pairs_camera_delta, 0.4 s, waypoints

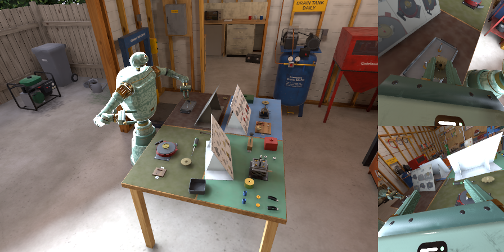R -402 -70 1684, 98 -8 16, 17 69 -70, 110. L -28 -302 2327, 8 93 -37, -100 7 -4, 26. Base. Camera 1150, -5 -83 -56

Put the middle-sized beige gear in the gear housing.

R: position x=+0 y=+0 z=+0 | L: position x=+42 y=+13 z=-6 rotation rx=-0.1 ry=-0.5 rz=-0.4 grip=-13 | base forward=+0 left=+0 turn_left=+0.0
